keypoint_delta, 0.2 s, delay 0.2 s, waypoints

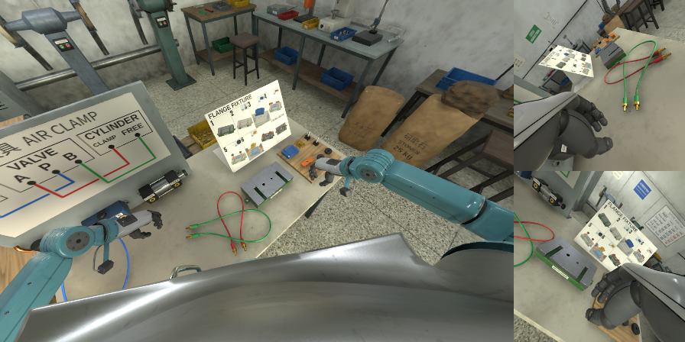R 231 553 335, 0 100 0, -58 0 81, 20, tips 15 29 124, 24 64 126, 6 64 125. L -363 606 166, -4 100 1, -55 -2 -83, 21, tips 15 -29 124, 24 -65 126, 6 -65 125. Base. Camera 715, 0 83 56, 100 0 0

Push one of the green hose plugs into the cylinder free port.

R500500500502500496497500503t500500500i500501500m500500500 L586518536520499482492500503t500500500i500500500m500499500 B500500500
